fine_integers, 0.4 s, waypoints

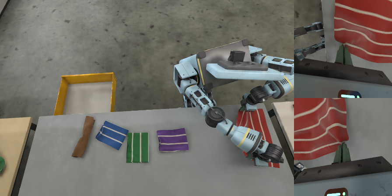R 665 -62 937, -4 2 -100, 92 -39 -4, 2. L 379 61 938, 4 -2 -100, 93 -37 4, 2. Base. Camera 613 -642 2000, -44 9 -89, 29 95 -5
66461,-6162,93743,-25868,-17206,381,231,37858,6054,93809,25731,17429,344,236,0,0,0

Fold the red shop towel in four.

65366,-5799,98065,-26700,-15076,526,0,38637,10381,98067,26728,15482,431,0,30,37,4
